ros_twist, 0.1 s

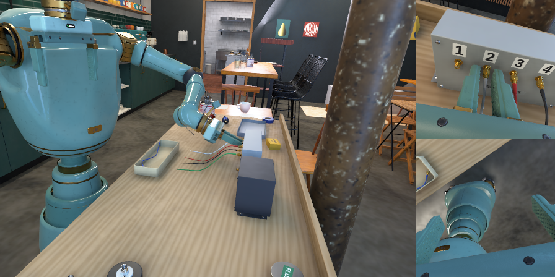R 385 -224 1161, 0 0 -100, 0 -100 0, 110. L 623 226 921, 88 30 -38, 32 -95 1, 15. Base. Camera 947 -591 1255, -45 82 -35, 87 50 5

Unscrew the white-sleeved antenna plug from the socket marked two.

right_twist: {linear: {x: 0.000, y: 0.000, z: 0.000}, angular: {x: 0.00, y: 0.00, z: 0.00}}
right_gripper: {position: 0.110}
left_twist: {linear: {x: 0.001, y: -0.003, z: -0.004}, angular: {x: 2.02, y: 0.63, z: 0.03}}
left_gripper: {position: 0.015}
cmd_vel: {linear: {x: 0.000, y: 0.000}, angular: {z: 0.00}}
